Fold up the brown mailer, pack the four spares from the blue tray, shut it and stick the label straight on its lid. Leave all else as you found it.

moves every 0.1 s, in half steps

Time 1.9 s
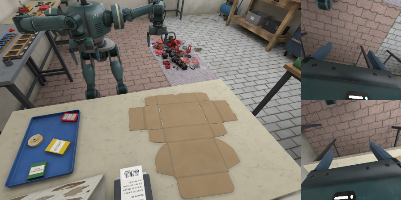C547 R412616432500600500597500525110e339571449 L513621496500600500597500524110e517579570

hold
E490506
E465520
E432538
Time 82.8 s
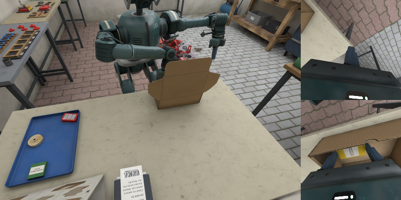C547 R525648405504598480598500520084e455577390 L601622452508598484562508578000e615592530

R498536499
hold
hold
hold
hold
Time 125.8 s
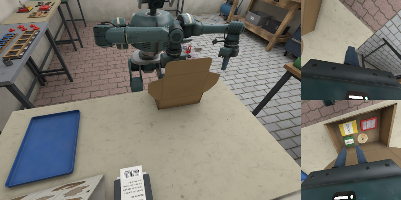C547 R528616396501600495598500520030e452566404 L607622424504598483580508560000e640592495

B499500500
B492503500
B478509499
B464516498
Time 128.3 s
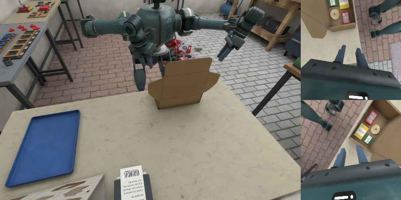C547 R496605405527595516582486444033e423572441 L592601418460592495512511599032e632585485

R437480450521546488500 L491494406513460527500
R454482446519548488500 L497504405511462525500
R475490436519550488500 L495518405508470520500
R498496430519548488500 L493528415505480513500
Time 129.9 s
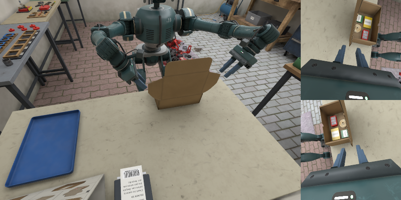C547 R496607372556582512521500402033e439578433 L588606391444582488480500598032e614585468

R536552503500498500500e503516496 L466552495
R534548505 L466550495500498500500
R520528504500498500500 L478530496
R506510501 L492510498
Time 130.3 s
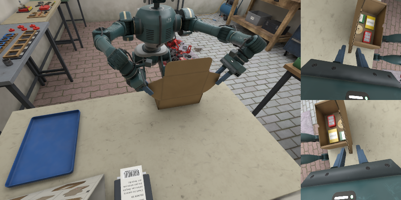C547 R503616372556582513522500402033e439582432 L582616389444582488478500598032e616591468

hold
R500500500500500500467 L500498500500500500468
hold
hold
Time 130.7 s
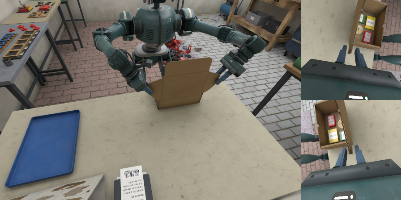C547 R503616372556582513522500402025e440582432 L582616389444582487478500598026e616591468

hold
hold
hold
hold
hold
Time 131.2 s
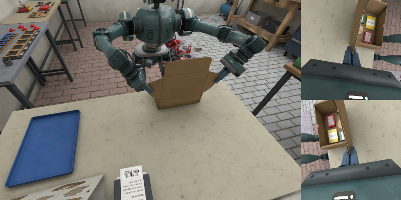C547 R503616372556582513522500402002e440582432 L582616389444582487478500598003e616591468

R498500510500524500500 L496500509500476500500e537498530
R498500520500548500500 L494500521500452500500e564502554
R500500529498556498500 L488500528500444500500
R502500529500558498500 L487502524500442500500
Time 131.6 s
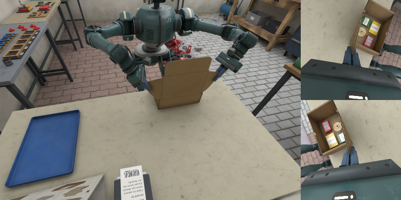C547 R502616376557582496494500400002e426580437 L581616393450582472452501588002e626591478

R506500528500558498500 L483500521500442500500
R509498526500558500500 L481500521502440500500
R513498525500558500500 L480500518502440500500
R516498524500558500500 L476500516502442500500
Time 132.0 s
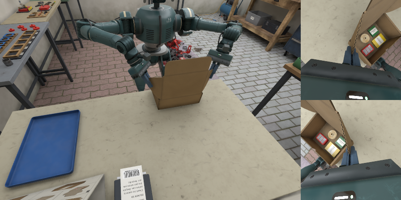C547 R504616382550582472452499412002e417574443 L577616397467582453419501558003e632589486

R518498522502558498500e512450511 L475500513502442500500
R520500521502558498500 L473500511502442500500
R523500519498558500500 L474502509498442500500
R523502519494558499500 L472504508494444499500
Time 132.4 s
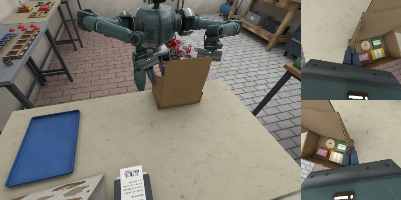C547 R508616386534581453419500442002e422564445 L571616400490581443402500518002e630585483

R520508521487554493500 L471508510486446499500
R519514524477550491500 L473514513476450499500
R519516524472548488500 L473518513469452500500
R518518522471544484500 L475520513465456501500
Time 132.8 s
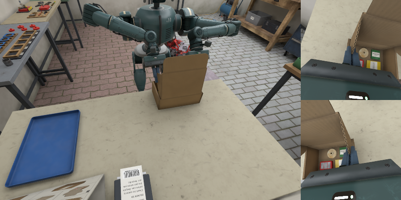C547 R512619391516570431403500477002e432558443 L566618402515571431402500479002e623584476

R508528520462528484500 L483528515458472497500
R500534520452510486500e537522479 L492534519451490492500
R496530518459498491500 L496528518459502490500e500528498
R496518509474494499500 L502518511473506490500e504512503
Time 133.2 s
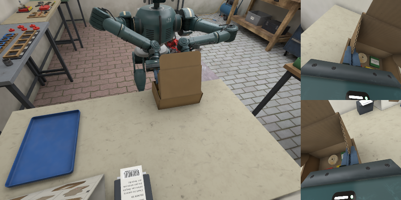C547 R512625395514544411401505487002e440562439 L563624406526545414405495469002e621590472

R495514503482494500500 L501512504484508490500e507508506
R495514503484494501500 L501514504486508491500e494472499
R495512505483492503500 L494514507486508491500e468414485
R495512505483492503500 L499512506486508491522e442372482
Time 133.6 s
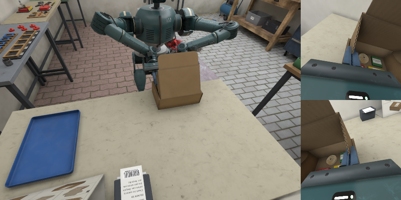C547 R511627396518532407402503482002e441565437 L563627407523532408403497475002e619583472

L505508503491506494500e449404489
R502502500498498502500 Le478456499
R502500500
L502500502
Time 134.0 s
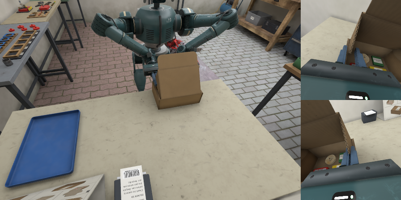C547 R511628397520528406402501479002e442567436 L564628408521528406403498477024e612570471

L497500516506500499500
L493504533514498503500
L491506543518498504500
L495504542520500504540
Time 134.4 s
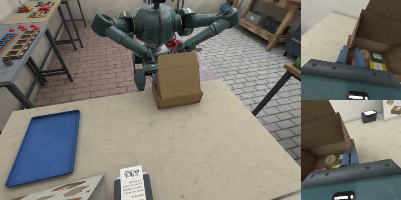C547 R511628397520528406402501479002e442567436 L563629414522536409403499477024e613569472

L530496535530502504540e544468554
L564486526540506502540
L558474514538520494540e584474609
L536464505528538481500e566496595
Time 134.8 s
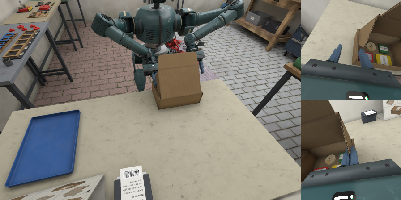C547 R511628397520528406402501479002e442567436 L572626420516557420401504484057e627563489

L523458499522548474500e545494581
L519456496522548474500e533498566
L517456495522548474500e524498554
L517456497522550474500
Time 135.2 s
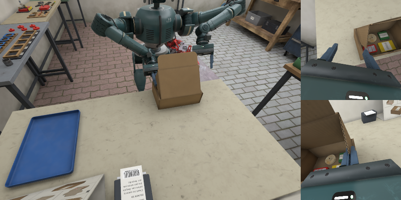C547 R511628397520528406402501479002e442567436 L576617419500569427405522521079e634563504

L517456497522550472500
L515456495522550472500
L513454488524548472500
L506450481528546473500
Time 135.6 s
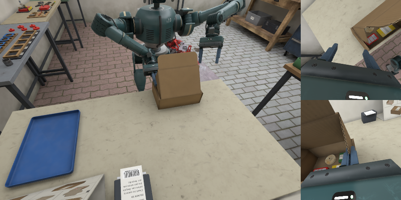C547 R511628397520528406402501479002e442567436 L580606418490581441425533558079e634559507

L498444471532544472500
L491442463534540472500
L486444460536540473500
L479448461534540474500
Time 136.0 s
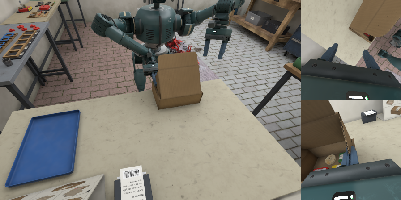C547 R511628397520528406402501479002e442567436 L578594411494594467454527585079e621551492

L454462464527532479500
L429476467520522484500
L414492472513516486500
L411502477510512490500e410494453
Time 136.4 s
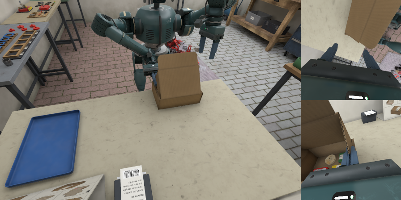C547 R511628397520528406402501479002e442567436 L564588404501599484475516595079e600548476

L417510485507508495500
L432516494
L456526513
L480532528502500500500
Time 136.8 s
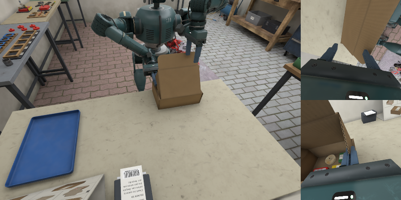C547 R511628397520528406402501479002e442567436 L549592403503599487479513597078e590548471

L494538531507500504500
L494546527513500505500
L496554518516500503500
L498558510516500503500
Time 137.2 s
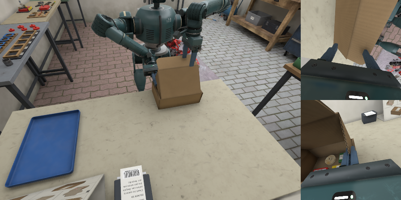C547 R511629397520527406402501479002e442567436 L548600409501600495478505597078e593551470

L502560500522500504500
L504558491529500506500e474538468
L506556481525500505500e466538466
L508550473516500503500
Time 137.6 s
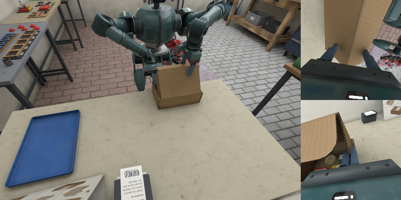C547 R511629397520528406402501479002e442567436 L548612407497599514479486597079e588559464

L505522487508500502500
L500490508
L498468518512500502500
L498464518524500505500
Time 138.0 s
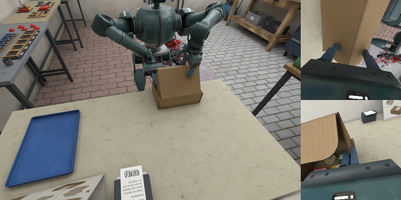C547 R511628397520528406402501480002e442567436 L548611408495598521479478595079e586561462

L498478510520500504500
hold
hold
hold
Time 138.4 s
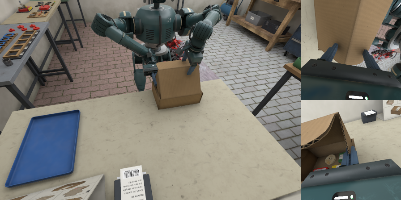C547 R511628397520528406402501479002e442567436 L548608409493595530480469593079e583563461

R500500500500500500522
hold
hold
hold
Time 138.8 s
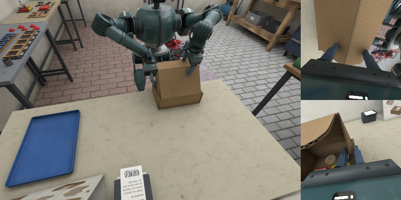C547 R511628397520528406402501479024e442567436 L548608409493595530480469593078e583563461

R500502502
R496504518506500501500
R493504535514500503500e494486507
R491504543518500504500e492480511
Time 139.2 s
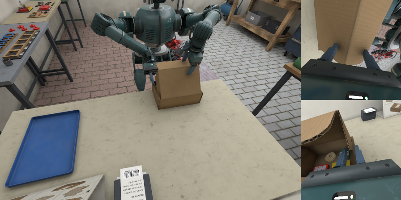C547 R510629400520533408402501480024e441566437 L548608409493595530480469593078e583563461

R488504540520500504540e485480513
R462500517529498508540
R438494491538494512540e382490547
R450494486532478515538e369524549
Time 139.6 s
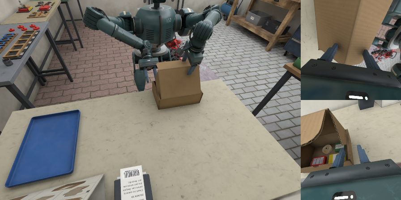C547 R502629404519553417403499478043e428562443 L548608409493595530480469593078e583563461

R480496490519458516500e389546542
R496498489512448519500e417546536
R499496487512446519500e442528533
R500496490512444519500e459514528
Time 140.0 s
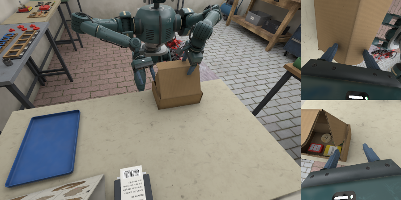C547 R500628402537566435417492445072e409570451 L548608409493595530480469593079e583563461

R502496490510444519500e478500520
R502496488510446519500
R503496486510448519500e505496497
R505496487510448519500e507516485
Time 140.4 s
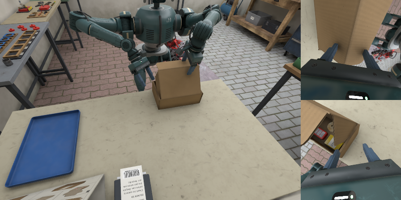C547 R500627399549576458446489416072e406569453 L548608409493595530480470593079e583563461

R504500491510446519500
R504498491510444519500
R504496491512444519500
R504498493512444519500
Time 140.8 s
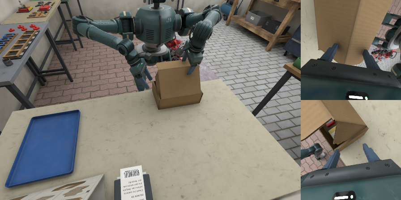C547 R501626397549586486485492401072e412573447 L548608409493595530480469593079e583563461

R506500493511446517500
R511508494509456514500
R519518496506468511500
R527528499503482507500
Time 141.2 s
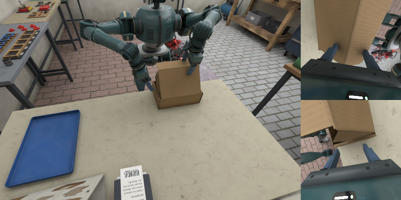C547 R503627396542591506517499401072e423575440 L548608409493595530480469593079e583563461

R528536504
R520538504
R510534502500500500500
R502520500
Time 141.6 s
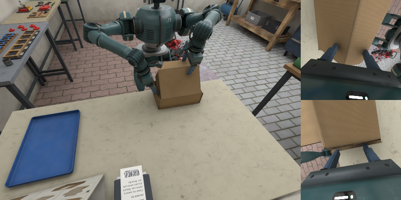C547 R508634396540591509522500402072e427577437 L548608409493595530480470593078e583563461

R500518500
hold
hold
L500514498487500495500
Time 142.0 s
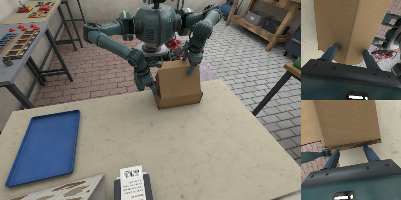C547 R508634396541591509522500402072e427578437 L548608409494596529479471593079e583563461

L500526498475500493500
L501530496473500494500
L502532492476500495500
L502530488482500496500
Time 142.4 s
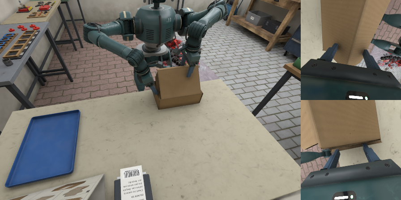C547 R508634396541591509522500402072e427578437 L548614409498599510478490597079e591558465

L503530486488500498497
L503530486490500498500
L503530486488500498493
L505532485486500497500e507496506
